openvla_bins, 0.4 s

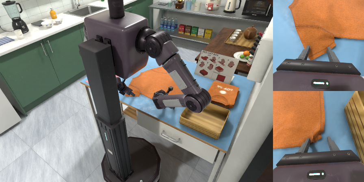R 234 104 1307, 43 35 84, 75 39 -54, 60. L -48 18 1439, 43 35 83, 74 39 -54, 60. Base. Camera 1739, -6 -77 -63

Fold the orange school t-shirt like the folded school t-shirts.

127 107 111 115 108 111 132 126 106 111 128 141 154 132 128 128 128
